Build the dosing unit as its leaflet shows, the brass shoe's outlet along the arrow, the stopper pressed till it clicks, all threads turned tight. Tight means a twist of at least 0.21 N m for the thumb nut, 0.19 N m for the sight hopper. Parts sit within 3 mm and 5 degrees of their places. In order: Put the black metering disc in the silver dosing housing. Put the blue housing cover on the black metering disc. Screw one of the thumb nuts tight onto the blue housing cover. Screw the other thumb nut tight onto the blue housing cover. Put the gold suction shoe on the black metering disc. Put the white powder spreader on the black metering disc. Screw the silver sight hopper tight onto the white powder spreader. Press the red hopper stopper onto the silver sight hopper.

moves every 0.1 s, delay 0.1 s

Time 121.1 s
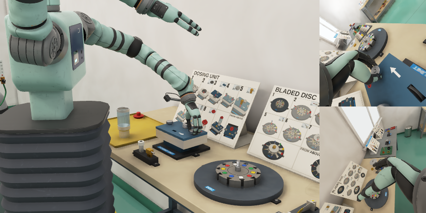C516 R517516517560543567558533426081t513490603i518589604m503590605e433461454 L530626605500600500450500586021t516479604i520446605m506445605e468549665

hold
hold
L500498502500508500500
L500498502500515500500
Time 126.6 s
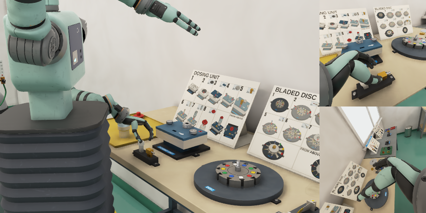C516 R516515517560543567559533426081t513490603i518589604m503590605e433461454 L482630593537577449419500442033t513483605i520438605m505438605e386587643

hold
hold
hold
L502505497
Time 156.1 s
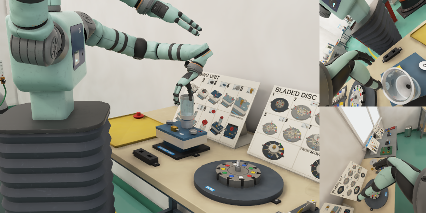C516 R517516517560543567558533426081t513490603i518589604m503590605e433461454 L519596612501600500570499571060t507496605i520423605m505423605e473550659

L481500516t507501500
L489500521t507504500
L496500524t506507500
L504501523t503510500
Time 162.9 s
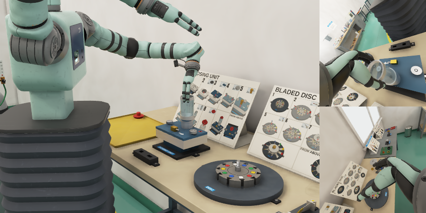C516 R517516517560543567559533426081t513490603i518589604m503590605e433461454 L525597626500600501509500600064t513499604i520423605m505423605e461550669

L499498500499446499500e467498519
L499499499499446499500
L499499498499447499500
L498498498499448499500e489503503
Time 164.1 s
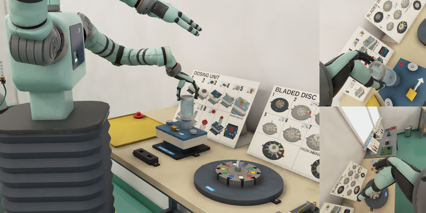C516 R517516517560543567558533426081t513490603i518589604m503590605e433461454 L525597626501600499407501464064t513499604i520423605m505423605e451559672

hold
hold
L499499500
L498499500500500501500
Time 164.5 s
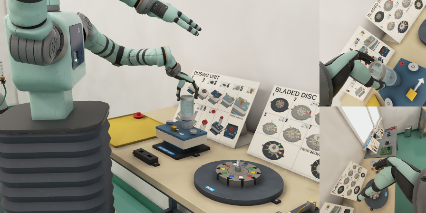C516 R517516517560543567559533426081t513490603i518589604m503590605e433461454 L525597626501600500407501464064t513499604i520423605m505423605e451559672

hold
L499498499
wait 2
L499498500
L500498500t500497500i500504500m500503500
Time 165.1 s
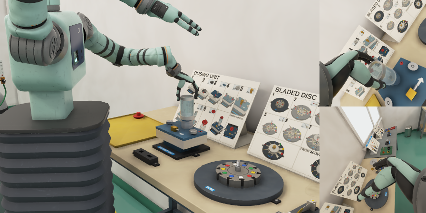C516 R517516517560543567558533426081t513490603i518589604m503590605e433461454 L525597626500600500407500464064t513499604i520423605m505423605e451559672

Lt500495500i500506500m500505500
Lt500495500i500506500m500505500
Lt500495500i500506500m500505500
Lt499500500i500505500m500505500
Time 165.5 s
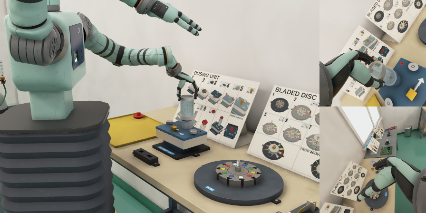C516 R517516517560543567558533426081t513490603i518589604m503590605e433461454 L525597626500600500407500464055t513496604i520428605m505427605e451559671

Li500501500m500505500
Lt500495500i500502500m500501500
Lt501485500i499506500m500504499
Lt501477498i499510499m500508498
Lt501477497i499510499m500509498
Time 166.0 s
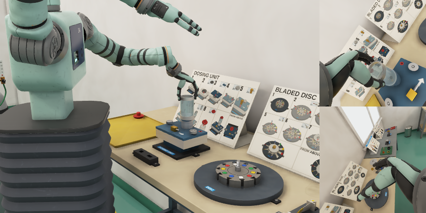C516 R517516517560543567558533426081t513490603i518589604m503590605e433461454 L525597626500600500407500464053t513495604i520430605m505429605e451559671

L499499500500503500500i499512499m500510498
L499499500500519500500
L499498500500533499500
L499498500500525499500
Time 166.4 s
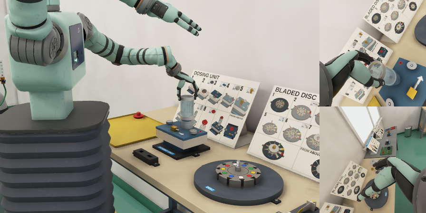C516 R517516517560543567559533426081t513490603i518589604m503590605e433461454 L525597626500600500403500475051t514493604i520430605m505430605e449557673

L499498500500510499500
Lt496478497
hold
Lt494478497
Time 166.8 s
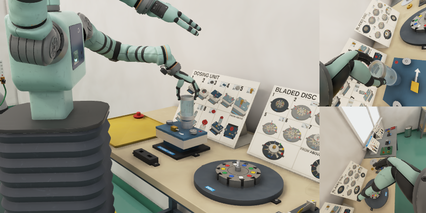C516 R517515518560543567558533426081t513490603i518589604m503590605e433461454 L525597627501600500400501497051t517493604i520430605m505430605e446554676

hold
L499498499500505500500
L499498499500514500500t494478497
L499498499500515500500
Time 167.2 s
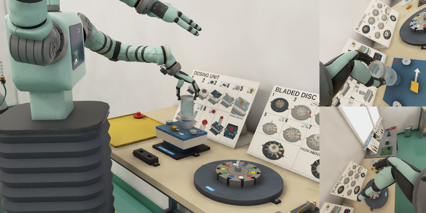C516 R517516517560543567558533426081t513490603i518589604m503590605e433461454 L525597626501600500400501500051t516493604i520430605m504430605e446554676

L499498499500508500500
Lt494478497i500512499
hold
hold
L499498498500510500500
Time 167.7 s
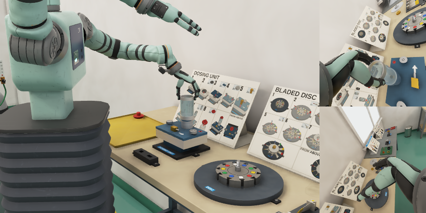C516 R517516518560543567558533426081t513490603i518589604m503590605e433461454 L525597627500600500401500512051t515493604i519429605m504431605e445552678

L499498498500517500500t494479497
L499498499500513499500
hold
hold
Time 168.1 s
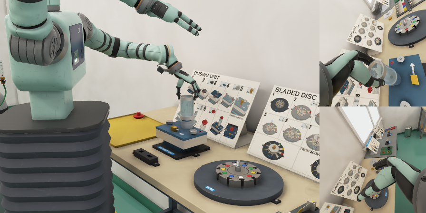C516 R517516518560543567558533426081t513490603i518589604m503590605e433461454 L525597627501600500404501527051t514493604i519429605m504431605e445550679

hold
Lt496489500i500506500m501504500
Lt501500500i500500501m500501500
Lt500501500i500499500m500499500
Lt500501500i500498500m500498500
Lt500501500m500498500
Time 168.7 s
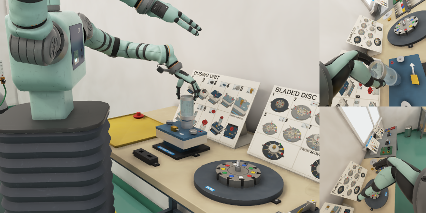C516 R517516518560543567558533426081t513490603i518589604m503590605e433461454 L526597626501600500404501528054t514495604i519428606m504430605e445550679

Lt500502500i500497500m500497500
Lt500506500i500494500m501493500
Lt499504500
Lm501495500
hold
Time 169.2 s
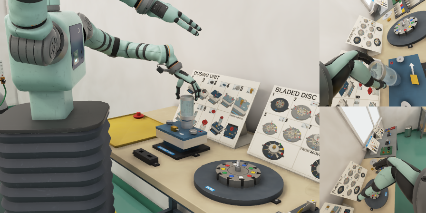C516 R517516517560543567558533426081t513490603i518589604m503590605e433461454 L525597626501600500404501529065t514500605i519422606m505423605e445550679

hold
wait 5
L499489499
L498481501499499501500t500498500i501501500m500501500
L495485513498494500500t500495500i500501500m500502500
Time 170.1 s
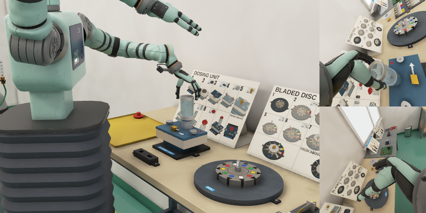C516 R517516517560543567558533426081t513490603i518589604m503590605e433461454 L525595626501600500404501529067t513501604i519421606m505421605e445549679

L492493527496487500500t500498500i500501500
L488503540494481500500t500497500
L485511549492476499500t500491500i500505500m500505500
L482515552492474499500t500497500i500504500m500503500
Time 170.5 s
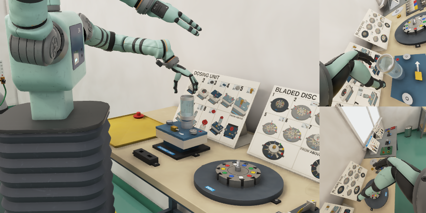C516 R517516517560543567559533426081t513490603i518589604m503590605e433461454 L522593637501600494401502511062t513497604i520422606m505423605e437543683

L481517552492474499500t499497500i500504500m500505500
L480517551492474498500t500499500i500499500m500501500e466498504
L479516550493473497500t500493500i500502500m500503500
L476516549493473497500t500498500i500504500m500503500
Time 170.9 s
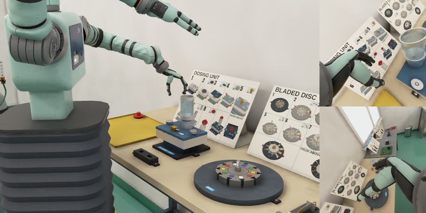C516 R517515518560543567559533426081t513490603i518589604m503590605e433461454 L515600660508598482404503471053t513493605i520426606m505428605e421539686

L474517548493474496500t500498500i500504500m500505500
L472518547494474495500i500504500
L470517545495473495500t500498500i501500500m500501500
L467517543495473494500t500491499i500503500m500503499
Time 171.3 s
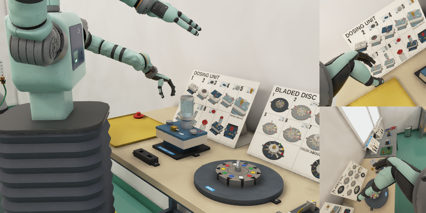C516 R517515517560543567559533426081t513490603i518589604m503590605e433462454 L504608681522595477423503436046t513489605i520430606m505432605e407542685

L465518542496473493500t500497500i500504500m500503500
L464518540496473493500
L462518538497473493500t500497500m500502500
L461518537498473493500t500490498i500504499m500505499
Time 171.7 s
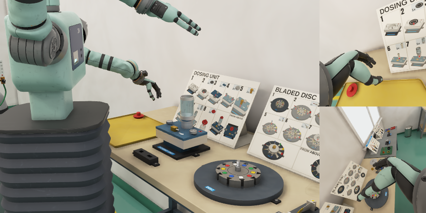C516 R517515518560543567559533426081t513490603i518589604m503590605e433462454 L489616701540590482455502411038t513485604i520434606m505435605e391553678

L460519535498473493500t500499500i500502500m500501500
L459519533498473492500t500503500
L459519531499474492500
L465521528500476493500e497528472
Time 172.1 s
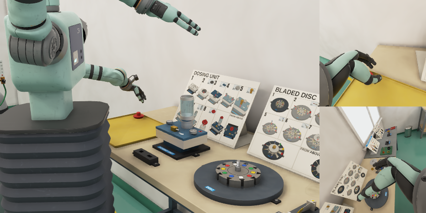C516 R516515518560543567559533426081t513490603i518589604m503590605e433462454 L472624717555584497494501400033t513482604i520436605m505437605e382566666

L473523523500479494500
L489522514500487496500
L502518505
L506510500
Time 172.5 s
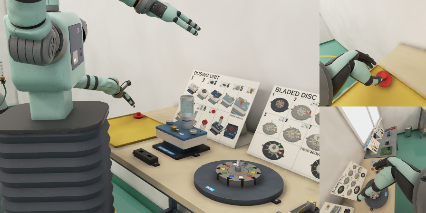C516 R516515517560543567559533426081t513490603i518589604m503590605e433461454 L460634729561578514523499403036t513484604i520436606m505436605e384578657

hold
hold
hold
hold
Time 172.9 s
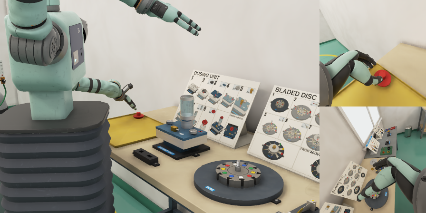C516 R517515518560543567559533426081t513490603i518589604m503590605e433461454 L461636729560579514523499403036t513484604i520436606m505436605e385578656

hold
L501499499500499500500
L502498499
hold
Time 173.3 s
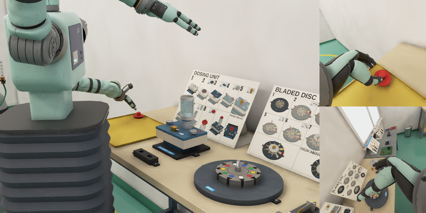C516 R516515517560543567559533426081t513490603i518589604m503590605e433461454 L461636729560578514524499403036t513484604i520436606m505436605e385579656

hold
hold
L503504500
L506509501
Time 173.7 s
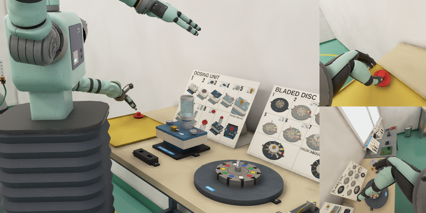C516 R516515517560543567559533426081t513490603i518589604m503590605e433461454 L462637729560578514524499403036t513484604i520436606m505436605e387579656

L508512501501500501500
L508514501t500498500i500504500m501503500
L507513501t500496500i500506500m501505500
L506509500i500506500m500505500
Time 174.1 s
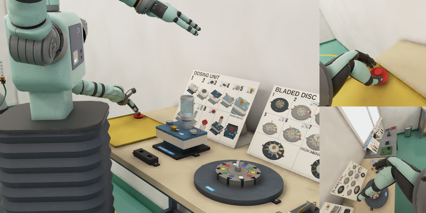C516 R517515518560543567559533426081t513490603i518589604m503590605e433461454 L465642730560579515524500403034t513484604i520438606m505437605e391582655

Lt500496500i500506500m500505500
L501500499t500497500i500506499m500505500
Lt500497500i500506499
Lt500497500i500506500m499505500
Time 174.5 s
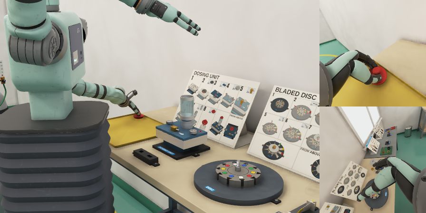C516 R516515517560543567559533426081t513490603i518589604m503590605e433461454 L466644730560579515524501403023t513480604i520446605m506442605e394583655

Lt500497500i500499500m499505500
Lt500499500m499505500
Lt500501500m500505500
Lm500505500
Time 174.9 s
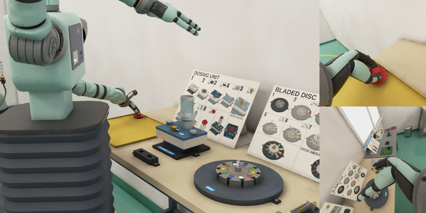C516 R516515517560543567559533426081t513490603i518589604m503590605e433461454 L466644730560579515524501403020t513478604i520446605m506445605e394583655

L501499499m500506500
L501491498499501500500t500497500m499502499
L502481497t500492498i500503499m499503498e489491506
L505470491500503500500t501489498i499504499m499503498e484488507
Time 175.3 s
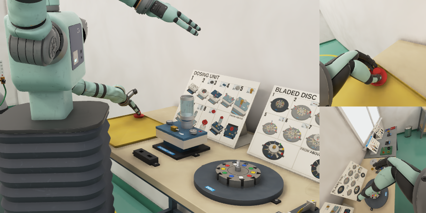C516 R517515518560543567559533426081t513490603i518589604m503590605e433461454 L466642730560579514523500403020t513479604i520445605m506448606e393583655

L509462482500506500500t500492498e481486506
L512458476500508500500t500495499i500502500e481485506
L515457472500509500500t500494499e483484507
L516457471500510500500t500493498i500503499m500505498e486483509
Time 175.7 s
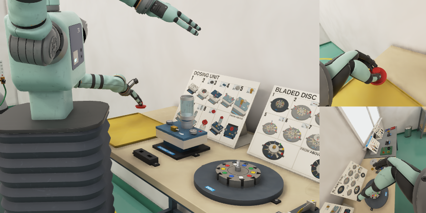C516 R517515518560543567559533426081t513490603i518589604m503590605e433461454 L471626722560579509515500401017t513477604i520446605m505448605e386577658

L517458470499510500500t500491498i499504499e489483510
L518460469499510500500t500490497m500506497e493484511
L519462467500511499500t500489497i499505499e496485511
L520464465500511499500
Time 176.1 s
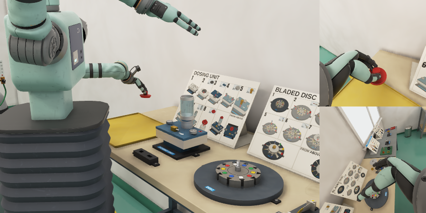C516 R517515517560543567558533426081t513490603i518589604m503590605e433461454 L478609709561579500500500400016t513476604i520447605m505448605e381570662

L521467462499511500500t500488497i499506498m500507497
L523472460499511500500
L525477458500511500500
L526484456500511500500e518502508
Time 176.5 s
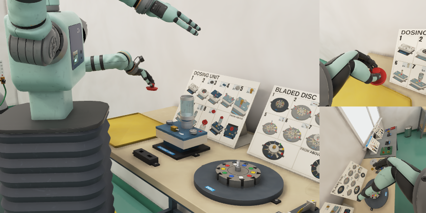C516 R516515517560543567558533426081t513490603i518589604m503590605e433461454 L489595689560579489482500402016t513476604i519448605m505448605e385568667

L526490455499511500500e521505507
L526493455499510500500e525509504
L526494454500510500500e528511502
L526493454500510500500e530511501
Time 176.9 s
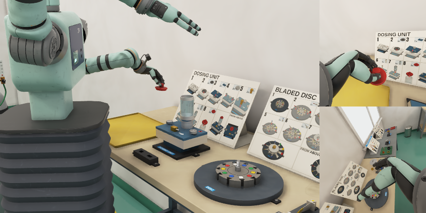C516 R517515517560543567558533426081t513490603i518589604m503590605e433461454 L499592672558579481470500405016t513476604i519448605m505448605e392570668

L525493454499510500500e533512499
L525491454499510500500e535512497
L524489455500510500500e537511495
L524488455500510500500e538510493
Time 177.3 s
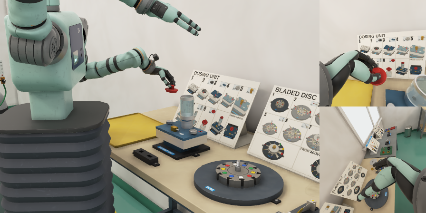C516 R517515517560543567558533426081t513490603i518589604m503590605e433461454 L511590652555579473456500410016t513476604i519448605m505448605e407576668

L523488455499510500500e540509491
L522487456499509500500e539508489
L521489459500509500500e537506488
L514498471500507499500
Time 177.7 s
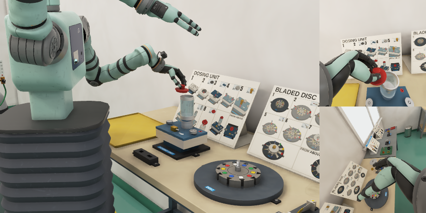C516 R517516517560543567558533426081t513490603i518589604m503590605e433461454 L521585632550579466444500417016t513476604i519448605m505448605e425580664

L507507485
L501506494499501500500t499490497i500505499m500505499
Lt499492498i500504499m500504499
L498499501
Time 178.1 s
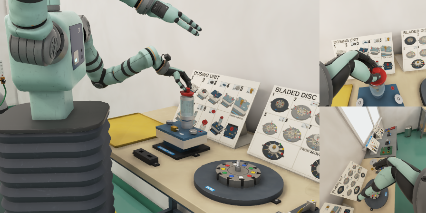C516 R517516517560543567558533426081t513490603i518589604m503590605e433461454 L525587626549579463440500420016t512476604i520448605m505448605e431582660

Lm500505498
Lt500489497i499505498m500507497
L499499500500500497500t501482494i498508497m500510496
L499499501500500495500t502479492i498510496m499511495
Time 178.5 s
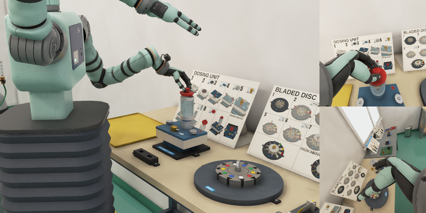C516 R517516517560543567558533426081t513490603i518589604m503590605e433461454 L525587626549579463440500420016t511476604i520448605m506448606e431582660

L499499501500500494500t503478492m499512495
L498499501500500495500
L498502501500500497500
L499504501
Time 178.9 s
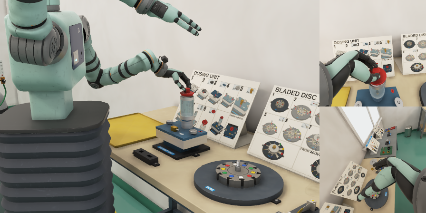C516 R517516517560543567559533426081t513490603i518589604m503590605e433461454 L524588627555575463440504420015t512475604i520448604m506448606e427582661

L500504500
L500504499
L499504500
L499504500
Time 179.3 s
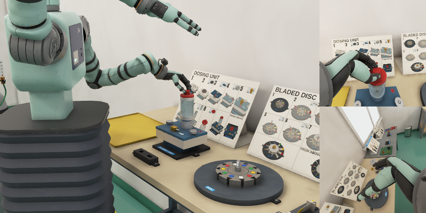C516 R517516517560543567558533426081t513490603i518589604m503590605e433461454 L525590627555575463440505420015t512475604i520448604m506448606e425582661

L499505500t503477492i498511497
L500507500t503474490i498512496m499514494
L500508500t503472488i498515495m499515493
L500508500t503470487i497516494
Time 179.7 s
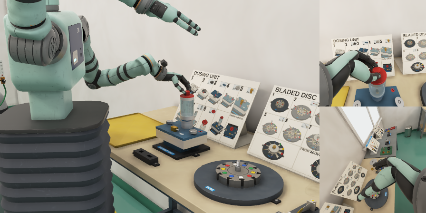C516 R516515517560543567559533426081t513490603i518589604m503590605e433461454 L524591627556574463440505420015t513475604i520447605m506448605e425583660

L501508500i497515494m498516492
hold
L501505500
L501501500
L501499500
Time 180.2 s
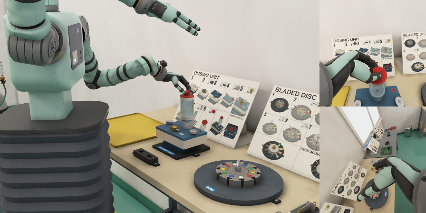C516 R516515517560543567559533426081t513490603i518589604m503590605e433461454 L524591627556574463440505420015t514475604i520447605m508448605e424583660

L501497500e502498503
L500496500
L500496500
Lt504470486i498514495
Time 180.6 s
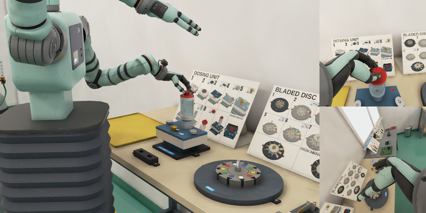C516 R517516517560543567558533426081t513490603i518589604m503590605e433461454 L524590627555575463440505420015t513475604i520448605m507448605e425582661

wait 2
Lt502483495i498506498m498508497
Lt499500500i499500500m500501500
Lt500501500i500499500m500499500
Lt500501500i500498500m501498500
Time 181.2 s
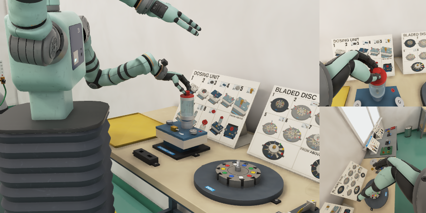C516 R517515517560543567559533426081t513490603i518589604m503590605e433461454 L525590627555575463440505420017t512478605i520448605m507448606e425582661

Lt501501500i500498500
Lt501501500i500497500m501497500
Lt501505499i500493500m500493499
Lm499493499
Lt500503500m498495500
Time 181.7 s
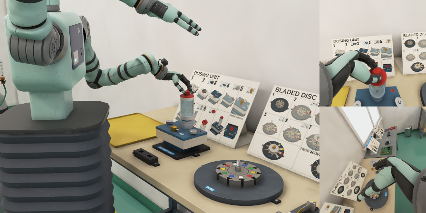C516 R517516517560543567558533426081t513490603i518589604m503590605e433461454 L525590627555575463440505420026t513481604i520443605m508442605e425582661

Lt500500501
Lt500499500
Lt500499500
L499498500
hold
L497494501
